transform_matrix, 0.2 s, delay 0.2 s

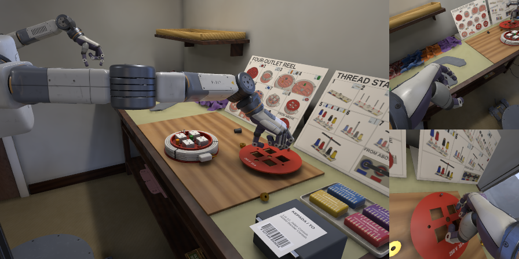R 739 -490 854, 2 -3 -100, 64 -77 3, 26, tips 16 18 106, 17 75 108, 6 44 75, -10 40 67, -21 39 60. L 422 360 1030, -10 -36 -93, -97 23 2, 27, tips 15 -14 124, 21 -77 125, 6 -34 76, -9 -32 67, -20 -34 61. Base. Camera 162 -966 1225, 49 78 -39, 85 -53 0
right matrix: 0.769 0.638 0.023 0.739 0.639 -0.769 -0.025 -0.490 0.001 0.034 -0.999 0.854; gripper: 0.026; thumb: 0.016 0.018 0.106; index: 0.017 0.075 0.108; middle: 0.006 0.044 0.075; ring: -0.010 0.040 0.067; little: -0.021 0.039 0.060
left matrix: -0.207 -0.973 -0.101 0.422 -0.904 0.229 -0.361 0.360 0.374 0.017 -0.927 1.030; gripper: 0.027; thumb: 0.015 -0.014 0.124; index: 0.021 -0.077 0.125; middle: 0.006 -0.034 0.076; ring: -0.009 -0.032 0.067; little: -0.020 -0.034 0.061
base: 0.000 0.000 0.000

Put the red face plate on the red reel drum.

right matrix: 0.769 0.638 0.023 0.739 0.639 -0.769 -0.025 -0.489 0.002 0.035 -0.999 0.824; thumb: 0.016 0.018 0.107; middle: 0.006 0.044 0.074; little: -0.021 0.039 0.059
left matrix: -0.207 -0.973 -0.101 0.422 -0.904 0.229 -0.360 0.360 0.374 0.017 -0.927 1.030; middle: 0.006 -0.034 0.077; little: -0.019 -0.034 0.062
